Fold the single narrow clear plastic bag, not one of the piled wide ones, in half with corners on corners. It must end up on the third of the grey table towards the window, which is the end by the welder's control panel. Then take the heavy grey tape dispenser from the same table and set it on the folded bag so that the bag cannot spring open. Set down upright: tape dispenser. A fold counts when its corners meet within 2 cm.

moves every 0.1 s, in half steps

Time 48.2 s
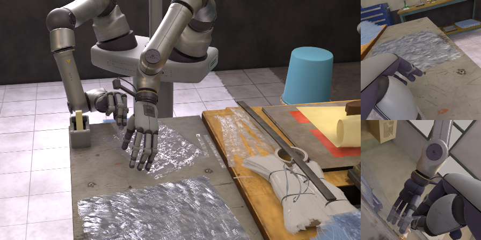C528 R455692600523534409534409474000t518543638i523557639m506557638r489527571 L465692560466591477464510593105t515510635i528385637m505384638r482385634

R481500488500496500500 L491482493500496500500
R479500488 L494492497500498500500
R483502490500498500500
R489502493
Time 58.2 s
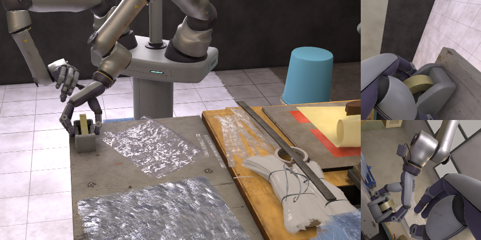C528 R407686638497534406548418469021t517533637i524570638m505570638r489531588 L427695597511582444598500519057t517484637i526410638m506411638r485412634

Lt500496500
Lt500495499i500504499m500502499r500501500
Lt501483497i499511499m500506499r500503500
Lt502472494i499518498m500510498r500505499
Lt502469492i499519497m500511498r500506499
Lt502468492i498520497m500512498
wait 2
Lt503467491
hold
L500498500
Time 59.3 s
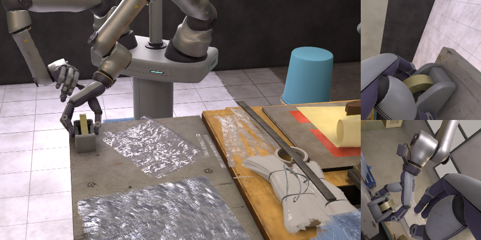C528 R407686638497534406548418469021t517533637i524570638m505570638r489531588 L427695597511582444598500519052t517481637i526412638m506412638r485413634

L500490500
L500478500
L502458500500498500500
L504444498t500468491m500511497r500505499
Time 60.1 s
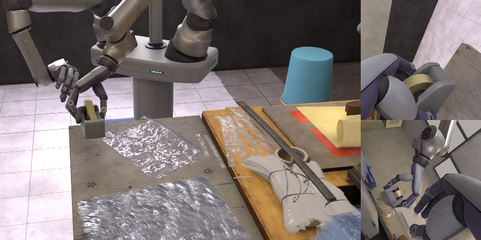C528 R407686637497534406548418469021t517533637i524570638m505570638r489531588 L435682595516582445596500528052t519481637i526412638m505413638r485414633

L574488480500476500500
L576494480500474500500t499468491
L574498480500474498500
L574502480500474498500
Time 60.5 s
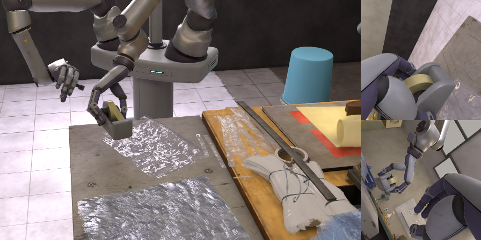C528 R407686638497534406548418469021t517533637i524570638m505570638r489531588 L452681590526582449589500546052t518481637i526412638m505413638r485414633

L565506483500478500500
L555510486500482500500
L531510493498488498500t498468491
L514510497
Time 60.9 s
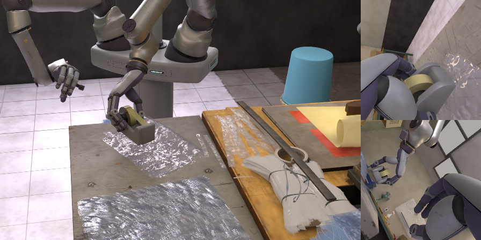C528 R407686637497534406548418469021t517533637i524570638m506570638r489531588 L464683587533582453582500557052t518481637i526412638m506413638r485413633

hold
L500500502
hold
L500496500
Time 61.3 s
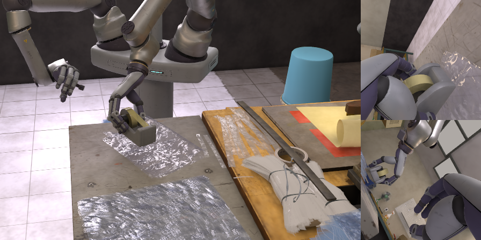C528 R407686637497534406548418469021t517533637i524570638m505570638r489531588 L464684587533582453582500558052t517481637i526412638m506413638r485413633

L500498500
L500508500
L498518502
L500528502
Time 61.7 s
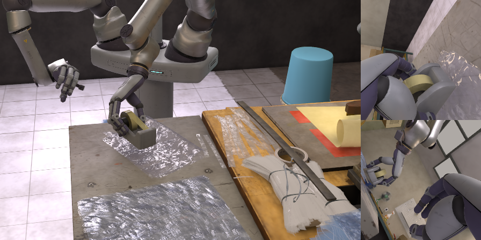C528 R407686638497534406548418469021t517533637i524570638m505570638r489531588 L464687587533582453582500558052t517481637i526412638m505413638r485413633

L500534502
L500532500
L498522500
L500516502
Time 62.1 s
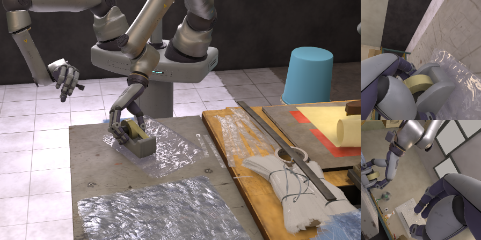C528 R407686637497534406548418469021t517533637i524570638m506570638r489531588 L464694587533582453582500558052t517481637i526412638m505413638r485413633

L500510502
hold
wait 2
L500502500t499475495i499515498m500508498r500504500
Lt499492499i500505500m500503500r500501500
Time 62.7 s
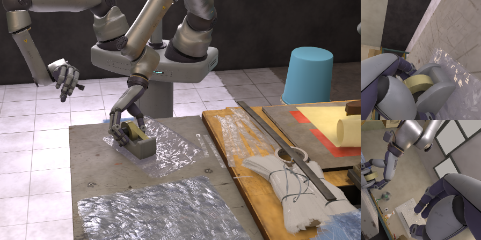C528 R407686638497534406548418469021t517533637i524570638m505570638r489531588 L464695587533582453582500558052t516481637i526413638m505413638r485413634

L500500500502500500500t500501500i500499500m500499500r500499500
Lt500501500i500499500m500499500r500499500
Lt500501500i500498500m500498500r500498500
Lt500501500i500498500m500497500r500497500
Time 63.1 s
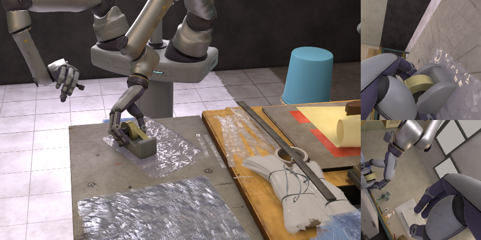C528 R407686638497534406548418469021t517533637i524570638m506570638r489531588 L464695587533582453582500558057t517484637i526411638m506411638r485412634

Lt500506500i501495500m500494500r499494500
Lt500513500i501490500m500490500r499490500
Li501490500m500490500r499490500
Li501495500m500495500r499494500
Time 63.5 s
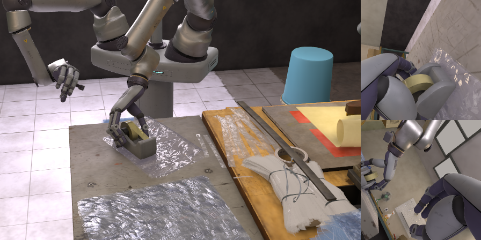C528 R407686638497534406548418469021t517533637i524570638m506570638r489531588 L464695587533582453582500558077t517495637i527401638m505401638r484402634

Lt500502500r500498500
Li500501500
hold
L500494502
L498482504
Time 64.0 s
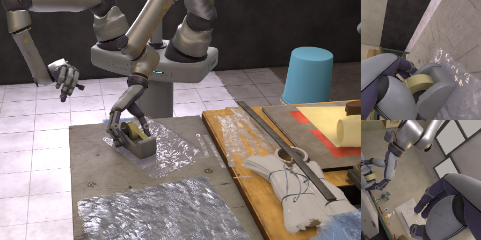C528 R407686638497534406548418469021t517533637i524570638m506570638r489531588 L464694588533582453582500558080t517497637i527401638m505400638r484400634

L495466507
L493452507
L493440507
L495434511
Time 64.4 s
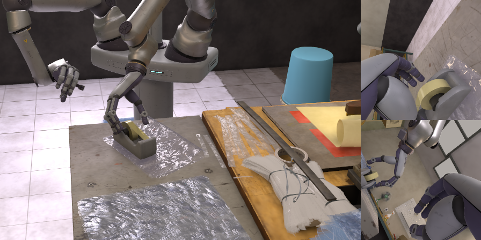C528 R407686638497534406548418469021t517533637i524570638m506570638r489531588 L463683589533582453582500558080t517497637i527401638m506400638r484400634

L499430514
L506426518
L515422525
L523418532
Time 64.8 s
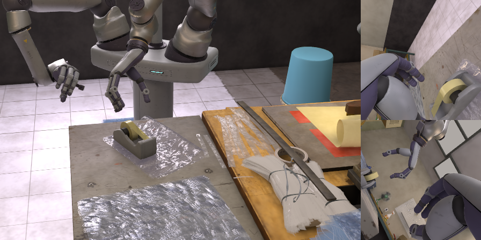C528 R407686638497534406548418469021t517533637i524570638m505570638r489531588 L465666594533582453582500558080t517497637i527401638m505400638r484400634

L528424533
L527432529
L520450522
L514468515
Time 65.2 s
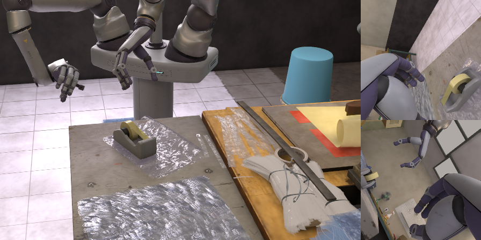C528 R407686638497534406548418469021t517533637i524570638m506570638r489531588 L470653600533582453582500557080t517497637i527401638m505400638r484400634

L505486506
hold
hold
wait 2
L500500500498500500500
